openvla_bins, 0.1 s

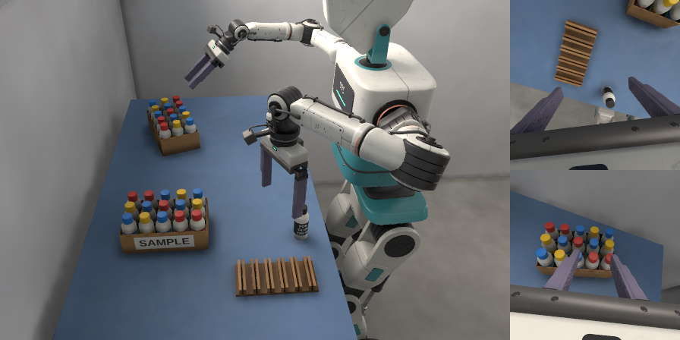R -241 -331 1660, -71 68 20, -32 -56 76, 60. L 65 65 1097, 0 80 60, -50 -52 69, 128. Base. Camera 919, 0 -80 -60

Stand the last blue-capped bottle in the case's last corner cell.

done
